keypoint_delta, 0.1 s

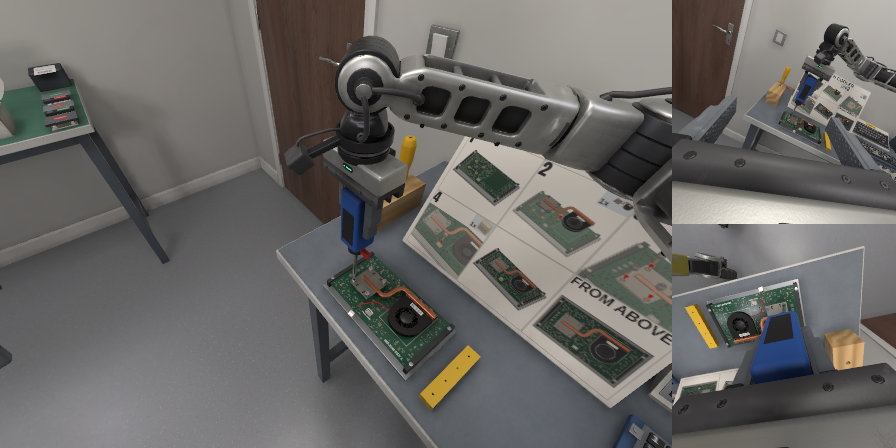R 34 313 321, 1 100 0, -61 0 79, 42. L -306 236 120, 67 7 74, 74 -18 -65, 110. Base. Head -10 45. Camera 505, 0 71 71, 100 0 0

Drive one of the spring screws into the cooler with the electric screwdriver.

R501506500493500508505500492 L500500501 B500500500 E499500
